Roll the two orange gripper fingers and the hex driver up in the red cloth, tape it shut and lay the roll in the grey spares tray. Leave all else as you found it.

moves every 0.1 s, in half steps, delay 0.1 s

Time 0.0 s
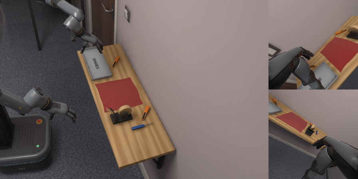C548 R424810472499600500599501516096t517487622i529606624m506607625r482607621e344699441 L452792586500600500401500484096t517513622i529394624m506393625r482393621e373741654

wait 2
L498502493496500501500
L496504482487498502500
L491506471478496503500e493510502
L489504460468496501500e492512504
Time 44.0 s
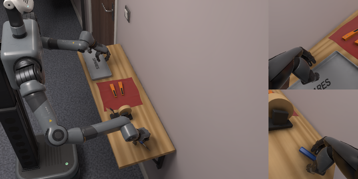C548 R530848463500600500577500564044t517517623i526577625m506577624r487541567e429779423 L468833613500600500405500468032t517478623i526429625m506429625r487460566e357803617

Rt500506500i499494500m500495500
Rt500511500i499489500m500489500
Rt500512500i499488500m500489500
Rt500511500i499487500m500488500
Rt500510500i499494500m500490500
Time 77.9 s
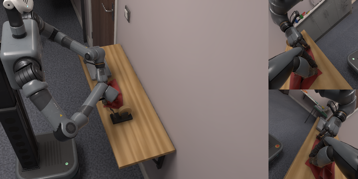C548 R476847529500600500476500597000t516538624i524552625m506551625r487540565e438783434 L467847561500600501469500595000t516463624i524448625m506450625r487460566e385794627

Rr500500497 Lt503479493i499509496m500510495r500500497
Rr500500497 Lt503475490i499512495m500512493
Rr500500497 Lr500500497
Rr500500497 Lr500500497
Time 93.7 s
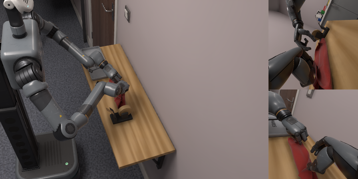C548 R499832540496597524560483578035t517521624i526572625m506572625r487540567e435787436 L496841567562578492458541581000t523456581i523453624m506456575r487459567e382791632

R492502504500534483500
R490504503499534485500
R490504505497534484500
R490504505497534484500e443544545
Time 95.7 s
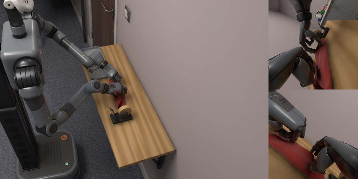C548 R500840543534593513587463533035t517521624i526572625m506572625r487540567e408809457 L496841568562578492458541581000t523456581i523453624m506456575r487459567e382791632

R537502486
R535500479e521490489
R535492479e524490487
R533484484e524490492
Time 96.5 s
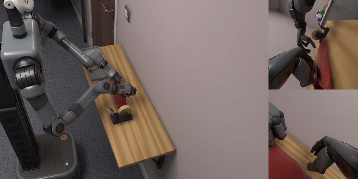C548 R513834538534593514587463533035t517521624i526572625m506572625r487540567e418806455 L496841568562578492458541581000t523456581i523453624m506456575r487459567e382791632

R464448465e480494461
R443450452e462492448
R431456443e447488440
R426464441e437486439
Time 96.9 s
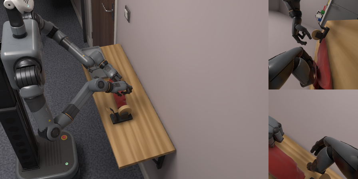C548 R504823530535593514587463533035t517521624i526572625m506572625r487540567e414805446 L496841568562578492458541581000t523456581i523453624m506456575r487459567e382791632

R424470439498502499500e431480439
R427472437
R434474431
R443476424
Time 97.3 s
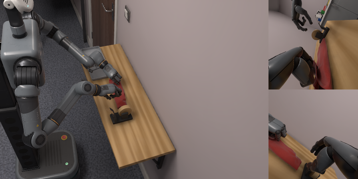C548 R488816516535593513587462533035t517521624i526572625m506572625r487540567e399800433 L496841568562578492458541581000t523456581i523453624m506456575r487459567e382791632

R457480414
R468488414
R475506434
R481520459
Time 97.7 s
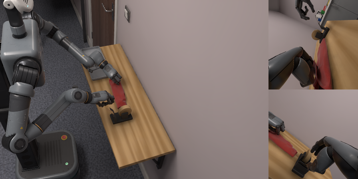C548 R479812499535593513587463533035t517521624i526572625m506572625r487540567e383788420 L496841567562578492459541581000t523456581i523453624m506456575r487459567e382791632

R490518481
hold
R500502500
hold
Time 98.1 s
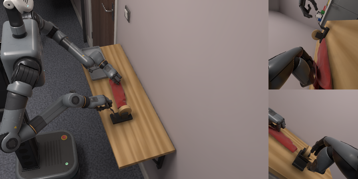C548 R477815495535593513587463533035t517521624i526572625m506572625r487540567e376784418 L496841568562578492458541581000t523456581i523453624m506456575r487459567e382791632

R500502500
R506510500
R514518503e514510503
R517520506e515512505
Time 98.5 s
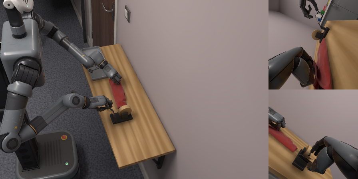C548 R478817495535593513587463532035t517521624i526572625m506572625r487540567e376785418 L496841567562578492458541581000t523456581i523453624m506456575r487459567e382791632

R517520506e514512507
R515518505e512512509
R511518504e508512507
R508512503e504508506
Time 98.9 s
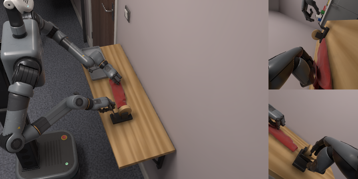C548 R482821496535593513587463533035t517521624i526572625m506572625r487540567e379787420 L496841567562578492458541581000t523456581i523453624m506456575r487459567e382791632

Re501502503
hold
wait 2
Rt500503500i500496500m500497500
R500498500t500505500i499494500m500495500
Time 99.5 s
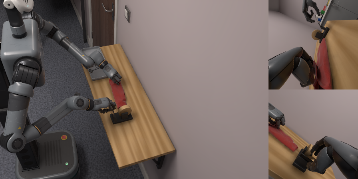C548 R482822497535593513587463533035t517521624i526572625m506572625r487540567e380788421 L496841567562578492458541581000t523456581i523453624m506456575r487459567e382791632

Rt500505500i499494500m500495500
Rt500504500i499494500m500494500
Rt500504500i499494500m500494500
Rt500504500i499494500m500494500
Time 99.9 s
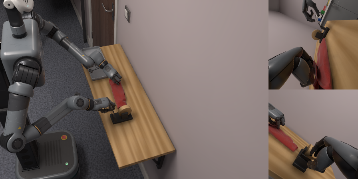C548 R482822497535593513587463533023t517526624i525565625m506566625r487540567e380788420 L496841567562578492458541581000t523456581i523453624m506456575r487459567e382791632

Rt500504500i499493500m500494500
Rt500504500i499493500m500494500
Rt500505500i499493500m500494500
Rt500505500i499494499m500494499
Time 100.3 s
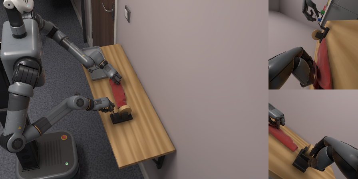C548 R482822497535593513587463533010t517531624i524557625m506559625r487540567e380788420 L496841567562578492458541581000t523456581i523453624m506456575r487459567e382791632

Rt500505500m500494499
Rt500505500i500497500m500495500
Rt500505500i500496499m500495500
Rt500505500m500496500
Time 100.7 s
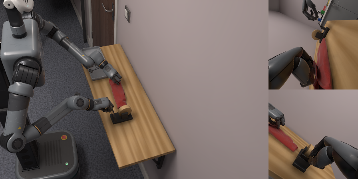C548 R482822497535593513587463533000t517537624i524551625m506551625r487540567e380788420 L496841567562578492458541581000t523456581i523453624m506456575r487459567e382791632

Rt500507500
Rt500504499i500499500m500499499
Rt500508497i500496499m500496498r500500499
Rt501512496i499492498m500493497r500500497
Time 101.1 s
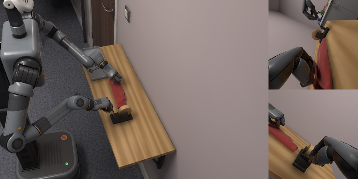C548 R482822497535593513587463533000t517538625i524552625m506550626r487540567e380788420 L496841568562578492458541581000t523456581i523453624m506456575r487459567e382791632

Rt501514495i499491497m500492497
R502500501r500500497
Rr500500497
R502498501r500500497
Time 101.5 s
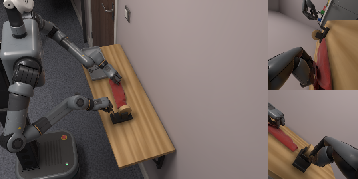C548 R482822497535593513587463533000t517539624i524551625m506548625r487540564e380788420 L496841568562578492458541581000t523456581i523453624m506456575r487459567e382791632

Rr500500497
R502498501r500500497
R502498501
Rr500501498
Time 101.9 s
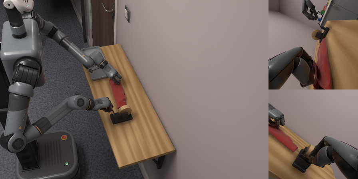C548 R483822497535593513587463533000t517538624i524550625m506548626r487540560e380789420 L496841568562578492458541581000t523456581i523453624m506456575r487459567e382791632

R502498501r500501498
hold
Rr500501499
hold
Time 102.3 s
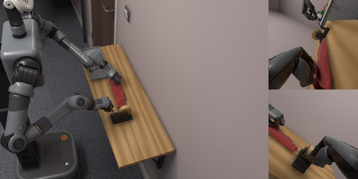C548 R483821497535593513587463533000t517538624i524550625m506548626r487542557e381789420 L496841567562578492458541581000t523456581i523453624m506456575r487459567e382791632

Rr500502499
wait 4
R504498501497500508500
R508498503493500519500
R511498504490500528500
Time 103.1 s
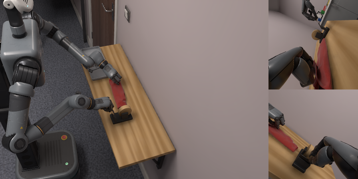C548 R484821497531594511588467533000t517538624i524550625m506548626r486543556e383788420 L496841568562578492458541581000t523456581i523453624m506456575r487459567e382791632

R511496504488500534500
R511496504487500536500
R513496505487500536500
R513496505487500536500
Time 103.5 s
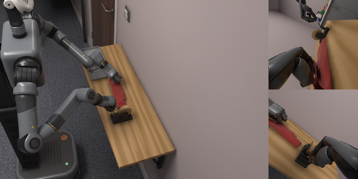C548 R485821498508600503593492535000t517539624i524551625m506549626r486543556e400786417 L496841568562578492458541581000t523456581i523453624m506456575r487459567e382791632

R513498505487500536500
R512498507488500534500
R514498507489500530500
R517498506492500521500
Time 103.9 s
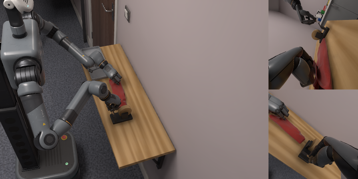C548 R487821498482598493592519534000t517539624i524551625m506549626r486543556e417785421 L496841567562578492458541581000t523456581i523453624m506456575r487459567e382791632

R519498507495500513500
R517498506497500508500
R515496505499500504500
R513496505499500502500m500493496
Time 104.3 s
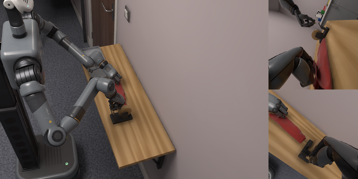C548 R491821500473596490590529533000t517539624i524551625m506549626r486543556e426785426 L496841567562578492458541581000t523456581i523453624m506456575r487459567e382791632

R511498504
R509498503
R510496502
R508494501
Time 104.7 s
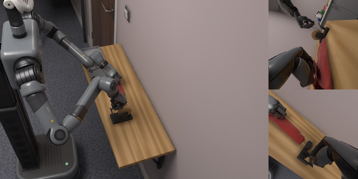C548 R493820500472596490590529533000t517539624i524551625m506549626r486543556e428785428 L496841567562578492458541581000t523456581i523453624m506456575r487459567e382791632

R506494500
R504494499501500498500
R504494499
R503494499
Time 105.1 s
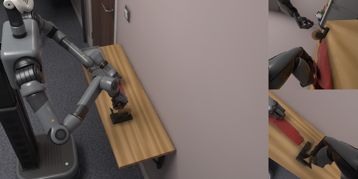C548 R494819500473596490590529533000t517539624i524551625m506549626r486543556e429784428 L496841568562578492458541581000t523456581i523453624m506456575r487459567e382791632

R503492499
R504492499501500498500
R504492499
R503490499501500498500
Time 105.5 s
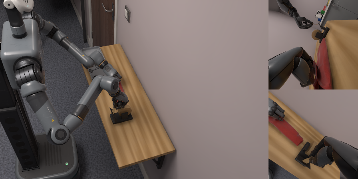C548 R495818500474596490590528533000t517539624i524551625m506549626r486543556e430784428 L496841568562578492458541581000t523456581i523453624m506456575r487459567e382791632

R503486499501500496500
R504486499502500494500
R504486499
R502490501501500498500
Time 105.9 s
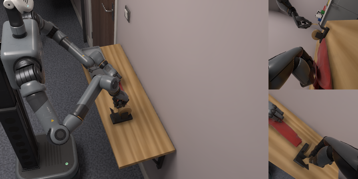C548 R496815500477597491591525534000t517539624i524551625m506549626r486543556e430784427 L496841568562578492458541581000t523456581i523453624m506456575r487459567e382791632

hold
hold
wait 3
R496488516503500492500
R492480533505502487500
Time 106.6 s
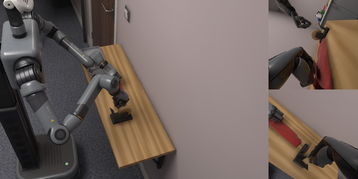C548 R496814500477597492591524534000t517539624i524551625m506549626r486543556e430783427 L496841567562578492458541581000t523456581i523453624m506456575r487459567e382791632

R482488549507502481500
R473502556506502477500
R467512556506504477500
R468516554508504477500
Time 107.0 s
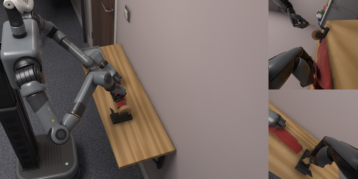C548 R493812510490599496594511533000t517539624i524551625m506548626r486543556e428787429 L496841568562578492458541581000t523456581i523453624m506456575r487459567e382791632

R473520556508502477500e484524515
R481522559508502477500e490524522
R495524560508502477500
R506524560508502479500
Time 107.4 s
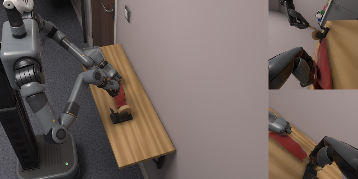C548 R488816522507600502595493531000t517539624i524551625m506548625r486543556e425792433 L496841567562578492458541581000t523456581i523453624m506456575r487459567e382791632

R515524559507502481500
R522522557507502481500
R527522555507502481500
R527524555506502483500
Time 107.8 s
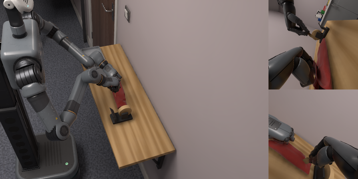C548 R491821535522597506593478529000t516539624i524550625m506548625r486543556e426797442 L496841568562578492458541581000t523456581i523453624m506456575r487459567e382791632

R525524554506502483500e511514540
R521526552507502481500e509512539
R515526548506502483500e503512537
R508526541505502485500
